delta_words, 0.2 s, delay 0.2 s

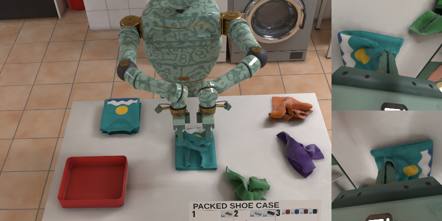R -41 1350 1187, 0 96 -28, 1 28 96, 2. L 74 1351 1185, -1 96 -28, 0 -28 -96, 3. Base. Camera 1455, -5 71 71, 100 8 0

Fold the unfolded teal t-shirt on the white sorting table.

R down 4 near 3 close 2 L down 5 near 4 close 3 B500500500
